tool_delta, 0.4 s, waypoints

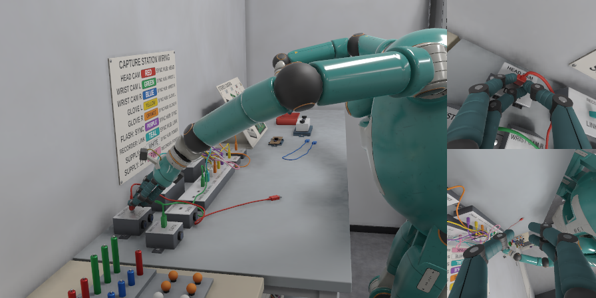R 205 271 1669, -7 67 -74, 92 -25 -30, 23, tips 0 -21 145, 12 19 147, -12 19 147. L -231 398 1120, -70 69 15, -6 -27 96, 0, tips 0 11 145, 12 -15 147, -12 3 144. Base. Camera 1275, -1 24 97, 100 3 0

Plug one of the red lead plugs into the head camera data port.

R500499500500500500499t500501499i500500500m500500500 L494496506500499500500t500488495i500513495m500504498
